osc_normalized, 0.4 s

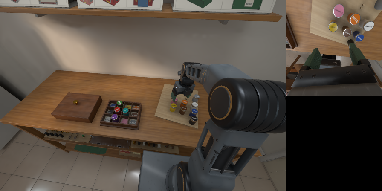R 471 7 1079, 0 0 -100, 34 -94 0, 80. Base. Camera 17 176 1569, 66 8 -75, 13 -99 0

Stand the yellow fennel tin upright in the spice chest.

[0.127, 0.046, -0.435, 0.000, 0.000, 0.000, -0.22, 0.000, 0.000, 0.000]
